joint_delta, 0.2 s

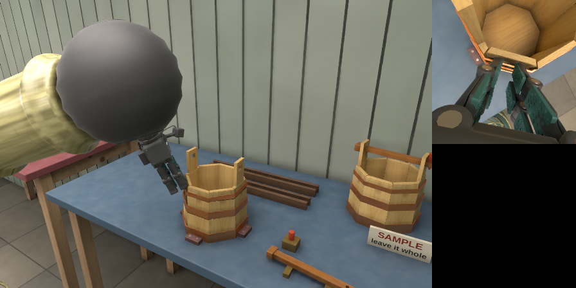R joints 121 51 56 130 78 75 103, 628 -215 145, 33 -15 -93, -41 -91 0, 20. Torso joints 593. Camera 274 -903 563, 54 75 -37, 81 -59 -3

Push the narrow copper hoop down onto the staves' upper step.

R487500494489501488491499 T499
